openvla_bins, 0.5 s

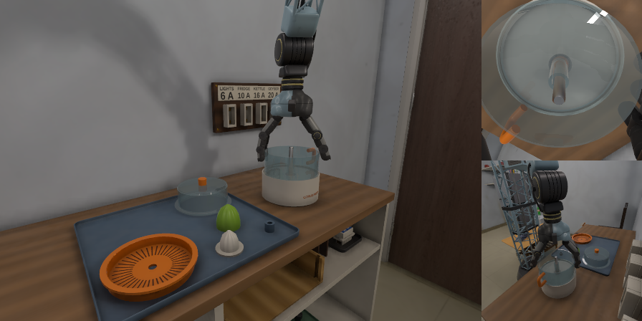R 143 -22 728, 2 97 24, -97 -4 23, 152, tips 0 -98 173, 30 80 178, 0 84 177, -30 79 179. Camera 1100, -1 -97 -25

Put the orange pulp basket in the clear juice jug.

118 102 111 128 128 128 255 128 120 122 128 145 123 128 141 124 128 145 123
